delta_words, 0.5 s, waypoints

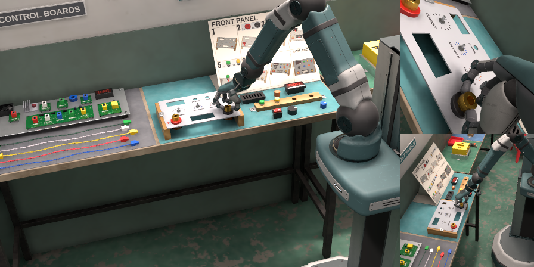R 35 1059 1707, 0 100 -1, -63 1 78, 4, tips 6 34 107, 28 62 108, 6 44 72. Base. Camera 1117, -4 56 83, 100 6 0

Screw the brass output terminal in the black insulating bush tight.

R down 1 away 1 tipaway 0 close 4t513507495i493494496m500500500 B500500500
